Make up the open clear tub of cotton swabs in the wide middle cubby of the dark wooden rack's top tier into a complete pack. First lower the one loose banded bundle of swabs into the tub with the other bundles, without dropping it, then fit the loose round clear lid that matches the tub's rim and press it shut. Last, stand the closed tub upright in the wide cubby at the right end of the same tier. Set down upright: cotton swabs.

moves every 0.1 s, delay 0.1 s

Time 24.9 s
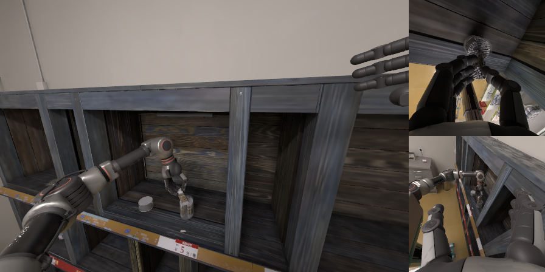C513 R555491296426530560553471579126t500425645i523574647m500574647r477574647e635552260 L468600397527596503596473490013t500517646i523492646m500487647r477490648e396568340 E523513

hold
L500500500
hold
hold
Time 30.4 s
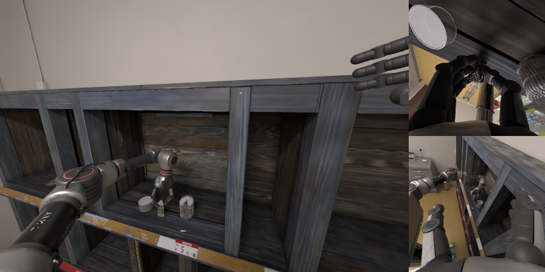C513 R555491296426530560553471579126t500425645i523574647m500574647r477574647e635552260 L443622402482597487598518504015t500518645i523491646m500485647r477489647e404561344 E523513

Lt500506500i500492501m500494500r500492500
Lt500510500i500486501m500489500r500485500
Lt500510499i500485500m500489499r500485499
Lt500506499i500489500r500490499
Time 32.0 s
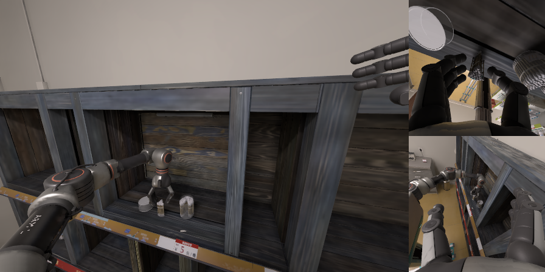C513 R555491296426529560553471579126t500425645i523574647m500574647r477574647e635552260 L443620403494599490600507503040t500530645i523472646m500472647r477472646e398561341 E523513

L500497500501500496500
L500498500501500496500
L499498500501500496500
hold
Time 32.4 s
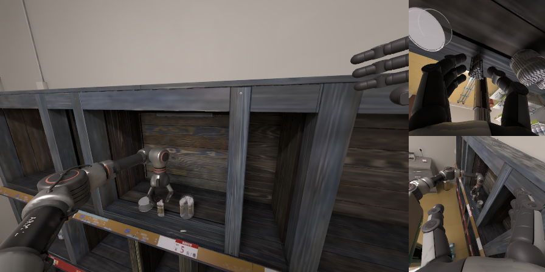C513 R555491296426529560553471579126t500425645i523574647m500574647r477574647e635552260 L443619403500600491600500503040t500530645i523472646m500472647r477472646e396562340 E523513

hold
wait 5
Lt500495500i500504500m500505500r500505500
hold
Lt500495500i500504500m500505500
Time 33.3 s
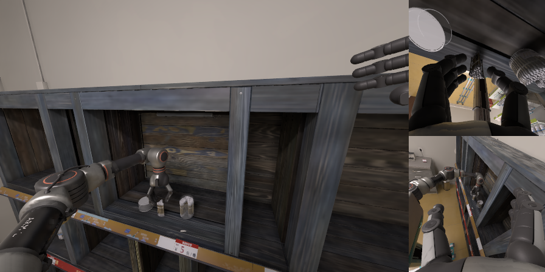C513 R555491296426530560553471579126t500425645i523574647m500574647r477574647e635552260 L443619403500600491600500503034t500527645i523475646m500475647r477475646e395562339 E523513

Lt500495500i500504500m500505500r500505500
Lt500495500i500504500m500505500r500505500
Lt500495500i500504500m500505500r500505500
Lt500495500i500504500m500505500r500505500
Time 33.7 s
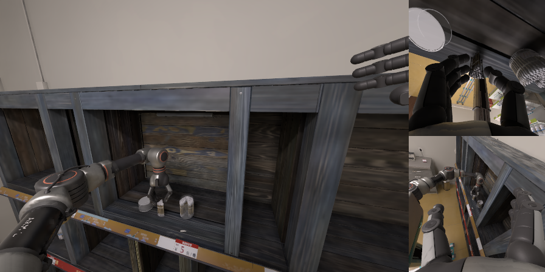C513 R555491296426530560553471579126t500425645i523574647m500574647r477574647e635552260 L443619403500600491600500503023t500522645i523479646m500481647r477480646e395562339 E523513

Lt500495500i500504500m500505500r500505500
Lt500495500i500504500m500505500r500505500
Lt500495500i500504500m500505500r500505500
Lt500495500i500504500m500505500r500505500
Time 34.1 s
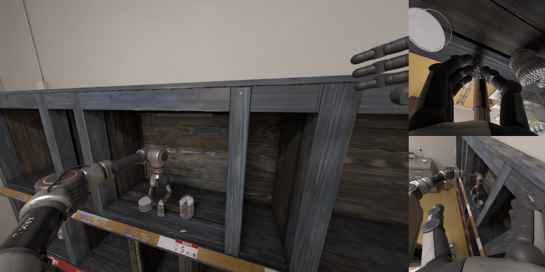C513 R555491296426530560553471579126t500425645i523574647m500574647r477574647e635552260 L443619403500600491600500503013t500517645i523484646m500486647r477485647e395562339 E523513

Lt500501500i500504500m500501500r500499500
Li500504501r500499500
Li500504500
Li500505500
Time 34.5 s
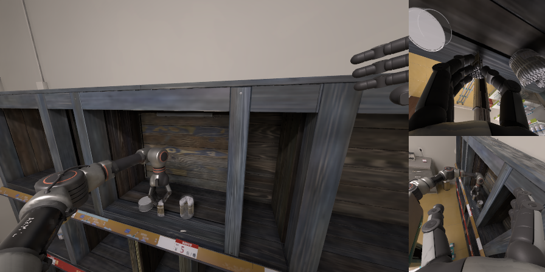C513 R555491296426530560553471579126t500425645i523574647m500574647r477574647e635552260 L443619403500600491600500503014t500518645i523488647m500486647r477485647e395562339 E523513

Li500506500
Li500505500
Lt500499500i500503500m500501500r500501500
Lt500497499i500500499m500502499r500502499
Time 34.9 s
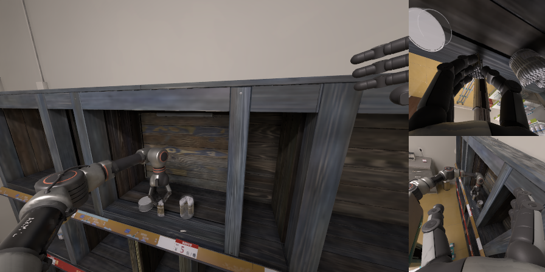C513 R555491296426530560553471579126t500425645i523574647m500574647r477574647e635552260 L443619403500600491600500503014t500518645i523494647m500486647r477485647e395562339 E523513

hold
Lm500503499
hold
L500496500
